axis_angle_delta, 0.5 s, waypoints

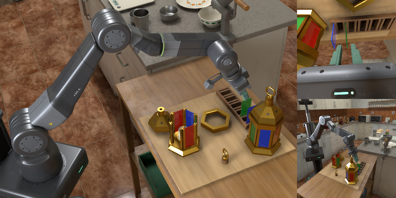R 679 415 960, 31 28 -91, -68 74 0, 22. Base. Camera 811 -728 1976, -30 68 -67, 94 33 -8

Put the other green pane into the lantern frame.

position: 1.3 1.2 -3.7; rotation: -0.02 -0.41 -0.91 0.8
base: 0.0 0.0 0.0
